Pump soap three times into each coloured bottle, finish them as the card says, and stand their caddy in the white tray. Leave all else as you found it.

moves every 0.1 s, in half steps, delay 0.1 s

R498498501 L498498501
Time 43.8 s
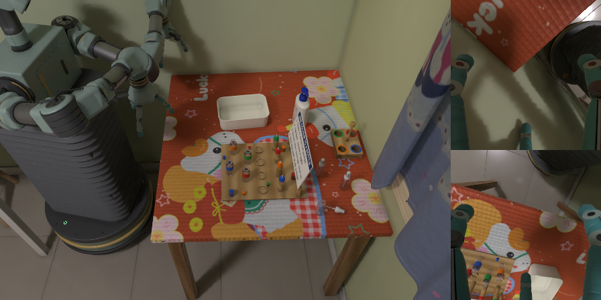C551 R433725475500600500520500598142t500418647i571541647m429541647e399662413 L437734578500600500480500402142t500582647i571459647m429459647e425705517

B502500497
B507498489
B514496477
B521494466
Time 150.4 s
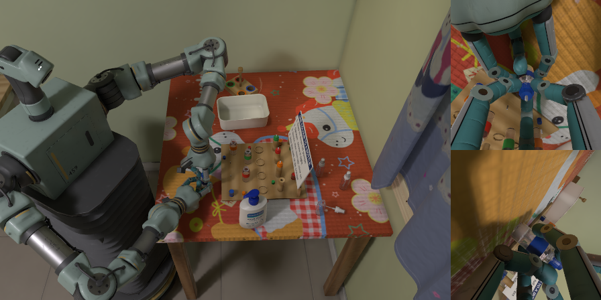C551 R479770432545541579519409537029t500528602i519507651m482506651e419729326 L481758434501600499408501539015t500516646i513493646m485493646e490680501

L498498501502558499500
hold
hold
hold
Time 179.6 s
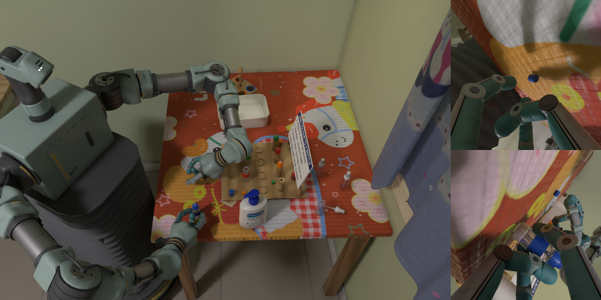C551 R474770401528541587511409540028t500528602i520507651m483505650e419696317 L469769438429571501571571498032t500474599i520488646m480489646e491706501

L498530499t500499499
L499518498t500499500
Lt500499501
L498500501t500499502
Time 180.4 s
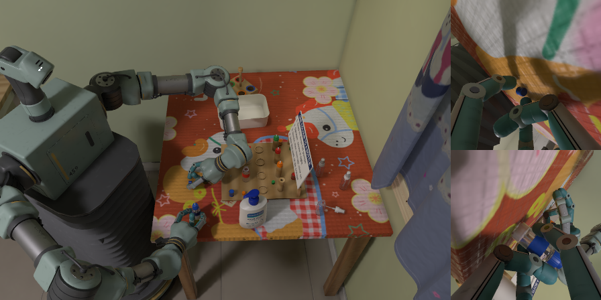C551 R474770401528541587511409540029t500528602i520507651m483505650e419696317 L469775438430571501571571498033t500472601i520488646m480489646e491709500

Lt500500501i498502500m503501500
hold
hold
Lt500500499i498502500m502502500
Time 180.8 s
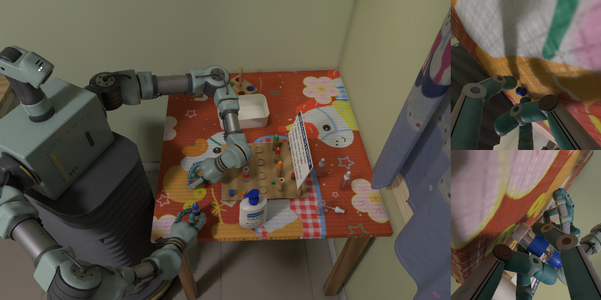C551 R474770401528541587511409540028t500528602i520507651m483505650e419696317 L469775438429571501571571498031t500472602i519489647m482489646e491709500

Li498502501m502502501
Lt500500501
Lt500500501m502503500
Lm502503500
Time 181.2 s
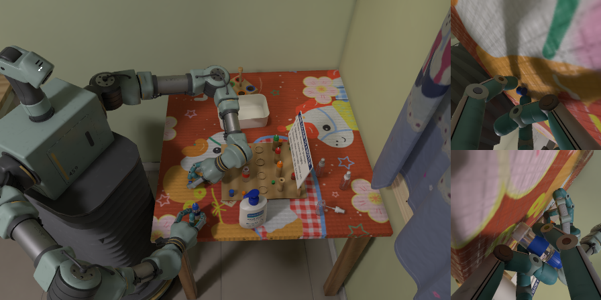C551 R474770401528541587511409540029t500528602i520507651m483505650e419696317 L469774438429571501571571498030t500472602i518489648m483490648e491708500

hold
Lm501504500
Lt500500499
hold
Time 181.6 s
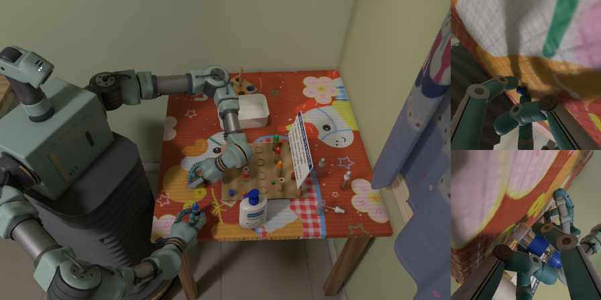C551 R474770400528541587511409540028t500528602i520507651m483505650e419696317 L469774438429571501571571498029t500472602i517490648m484490648e491708500

hold
hold
L496498501502502499500
L496496501
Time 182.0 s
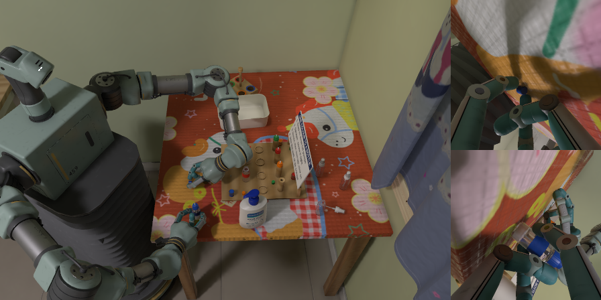C551 R474770401528541587511409540029t500528602i520507651m483505650e419696317 L469774438429571501571571498028t500472601i517490648m484491648e491708500

hold
hold
hold
Lt500500501
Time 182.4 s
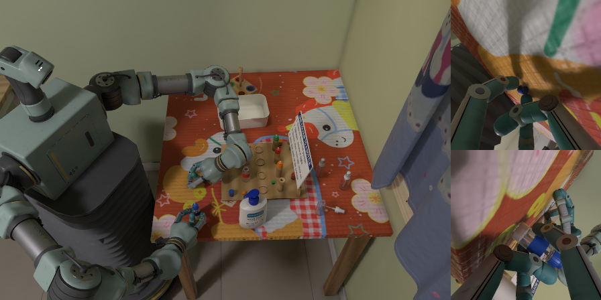C551 R474770401528541587511409540028t500528602i520507651m483505650e419696317 L469774438429571502571571498028t500472601i517491648m484492648e491708500

hold
R498498501500500500500
hold
hold
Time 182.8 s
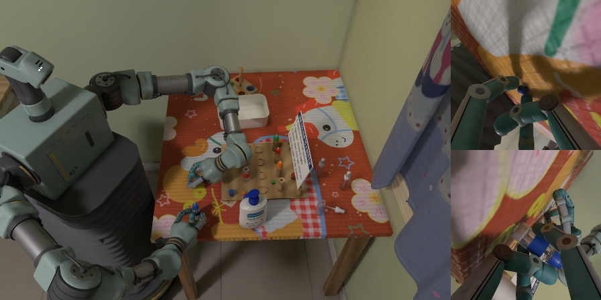C551 R474770401528541587511409540029t500528602i520507651m483505650e419696317 L469774438429571502571571498028t500472602i517491648m484492648e491708500

Lt500500499
hold
Lt500500501
Lt500500501i497501501m499498500
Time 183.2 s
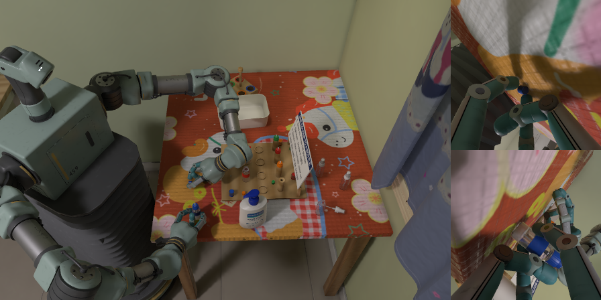C551 R474770401528541587511409540028t500528602i520507651m483504650e419696317 L469774438429571502571571498028t500472602i517491648m484492648e491708500

Li497501500m504500500
Li497501500
Lt500500499i497502499
Li497502500
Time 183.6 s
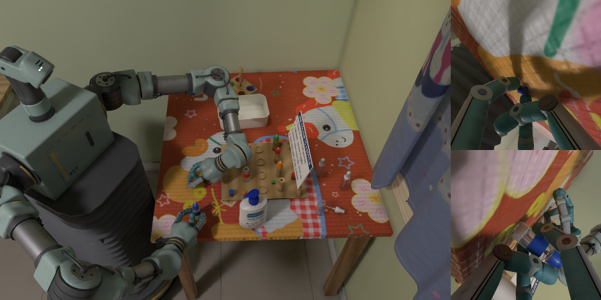C551 R474770401528541587511409540028t500528602i520507651m483504650e419696317 L469774438429571502571571498026t500472603i515491648m485491648e491708500

Li498502500
Lm502500500
Lt500500501
L498498499
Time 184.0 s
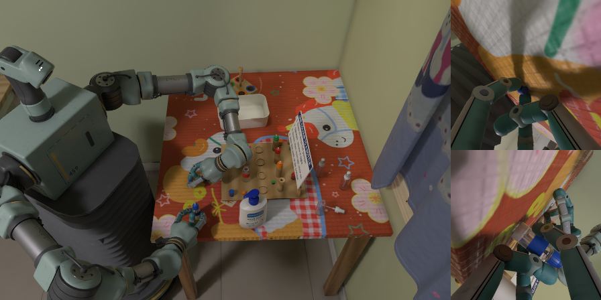C551 R474770401528541587511409540028t500528602i520507651m483504650e419696317 L469774438429571502571571498024t500471602i513492648m487491648e491708500

hold
Lt500500499m502500500
hold
Lm502500500
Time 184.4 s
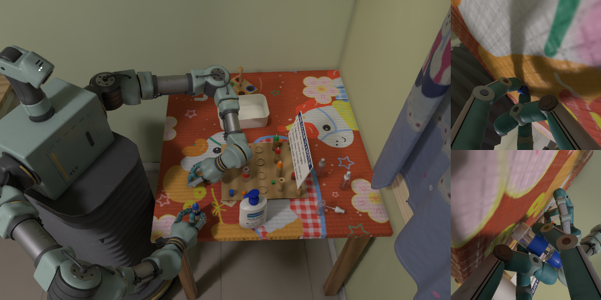C551 R474770401528541587511409540028t500528602i520507651m483504650e419696317 L469774438429571502571571498023t500471602i514492649m488491649e491708500

Lt500500501m502500500
Lt500500501m503500500
hold
hold
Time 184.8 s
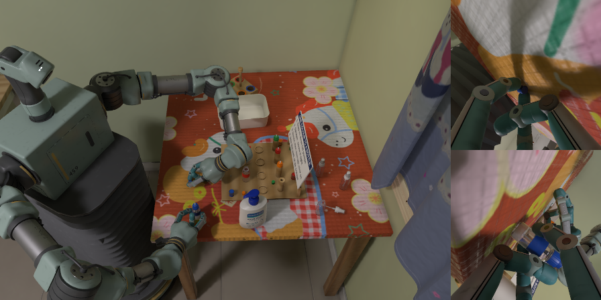C551 R474770401528541587511409540028t500528602i520507651m483504650e419696317 L469774438429571502571571498023t500471602i514492649m489491649e491708500

L498498499500498500500t500500499
hold
Lm503501499
Lt500500501
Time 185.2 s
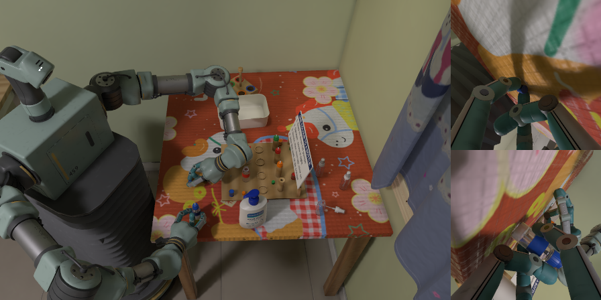C551 R474770401528541587511409540028t500528602i520507651m483504650e419696317 L469774438429571502571571498023t500471602i514492649m490491650e491708500

Lt500500501m503501500
hold
hold
Lt500500499m503501499
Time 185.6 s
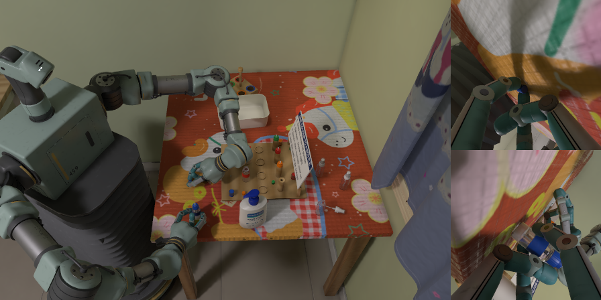C551 R474770401528541587511409540028t500528602i520507651m483504650e419696317 L469774438429571502571571498023t500471603i514492649m490491650e491708500

Li496503499m499503499
Li495503498m495503500
hold
L498498501t500500501m495503500
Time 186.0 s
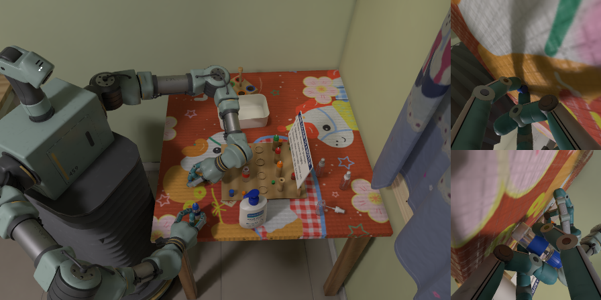C551 R474770401528541587511409540028t500528602i520507651m483504650e419696317 L469774438429571502571571499023t500471602i514492649m489492650e491708500

hold
Li497502499
Lt500500499m499504499
hold
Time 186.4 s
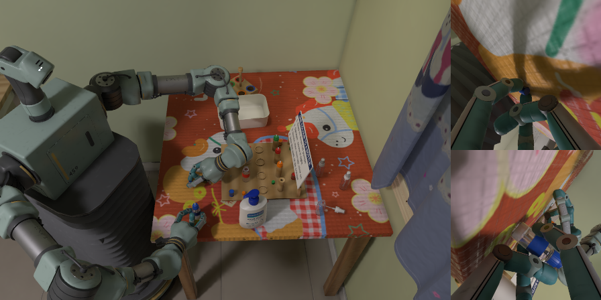C551 R474770401528541587511409540028t500528602i520507651m483504650e419696317 L469774438429571502571571498022t500471603i511494648m486492650e491708500

Li497501499
hold
hold
Lt500500501
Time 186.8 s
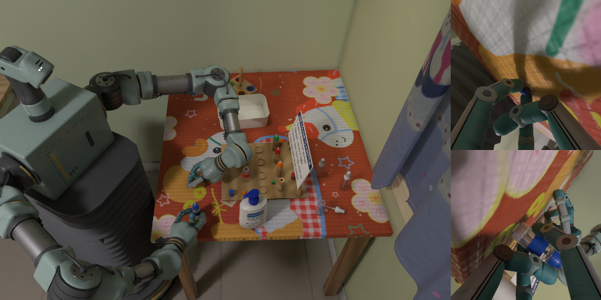C551 R474770401528541587511409540028t500528602i520507651m483504650e419696317 L469774438429571502571571498022t500471601i510494648m485492650e491708500

Li497501499
Lt500501499i497502498
Lt500501499
hold
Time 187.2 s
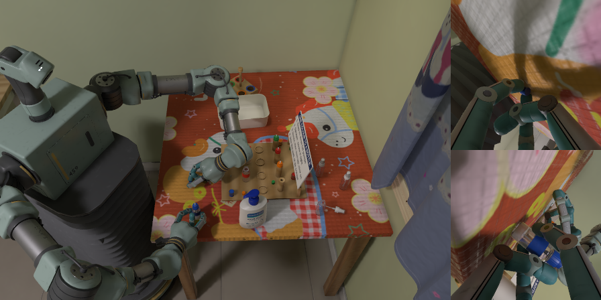C551 R474770401528541587511409540028t500528602i520507651m483504650e419696317 L469774438429571502571571498021t500471602i510494647m485492650e491708500

Li497501499
Li497501499
hold
Lt500500498
